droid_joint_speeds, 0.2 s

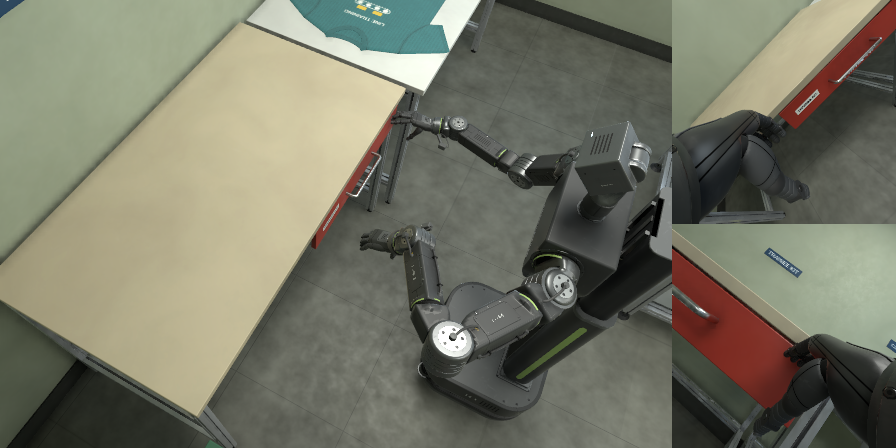R joints 18 25 9 64 101 -33 -82, 642 -384 737, 69 20 -69, 68 14 72, 81, tips 13 -11 103, 18 88 105, 3 90 105, -10 89 103, -24 88 86. L joints 108 61 -114 126 59 -58 68, 485 190 892, -1 -5 -100, -99 15 0, 67, tips 12 1 104, 18 -79 105, 3 -79 105, -11 -79 103, -24 -79 90. Torso joints 623. Base. Camera 339 885 2158, 20 -48 -86, -89 -45 5

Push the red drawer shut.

[0.07, -0.02, 0.00, -0.09, 0.01, -0.02, -0.06, 0.00, 0.000, 0.000, 0.000, 0.000, 0.000, 0.000, 0.000, 0.000, 0.000, 0.000, 0.000, 0.000, 0.000, 0.000, 0.000, 0.00, 0.00, 0.00, 0.00, 0.00, 0.00, 0.00, 0.17, 0.000, 0.000, 0.000, 0.000, 0.000, 0.000, 0.000, 0.000, 0.000, 0.000, 0.000, 0.000, 0.000, 0.000, 0.000, 0.000, 0.000, 0.000, 0.00]
